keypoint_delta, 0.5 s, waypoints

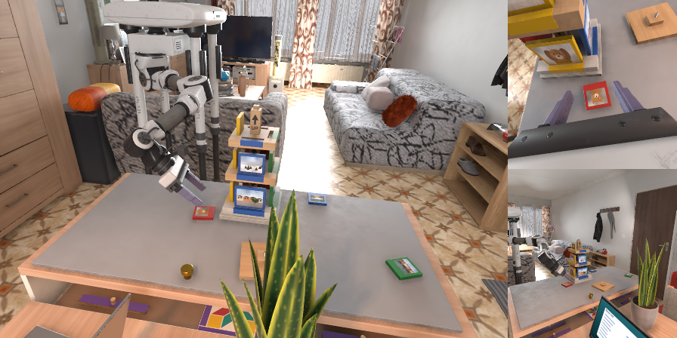R -147 487 772, 70 72 1, 1 1 -100, 74. Base. Camera 568, 1 46 89, 100 -3 0

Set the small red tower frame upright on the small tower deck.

R499555499501499499501499499
